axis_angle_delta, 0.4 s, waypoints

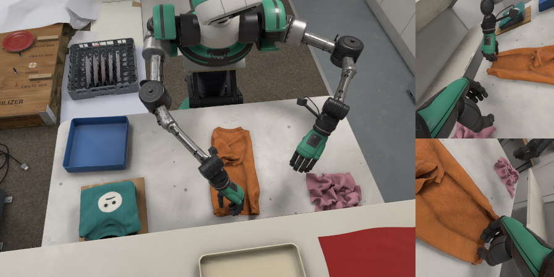R 717 -32 32, 27 -24 -93, 11 97 -22, 18, tips 15 30 125, 21 63 125, 4 64 125, -12 63 121, -28 64 110. L 609 229 128, 0 0 -100, -72 69 0, 40, tips 15 -19 124, 21 -74 125, 4 -74 126, -12 -75 122, -28 -77 109. Base. Camera 1097 -156 1093, -53 7 -85, 10 99 2

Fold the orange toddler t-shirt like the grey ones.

right position: -0.3 1.2 1.6; rotation: 0.99 -0.14 -0.01 5.8; gripper: 3.5; thumb: 0.0 -0.8 0.0; index: 0.0 0.9 0.0; middle: 0.0 0.8 0.0; ring: 0.0 0.9 0.0; little: 0.0 0.9 0.0
left position: 0.0 0.0 0.0; rotation: 0.13 0.00 -0.99 0.5; gripper: 4.0; thumb: 0.0 0.0 0.0; index: 0.0 0.0 0.0; middle: 0.0 0.0 0.0; ring: 0.0 0.0 0.0; little: 0.0 0.0 0.0
base: 0.0 0.0 0.0
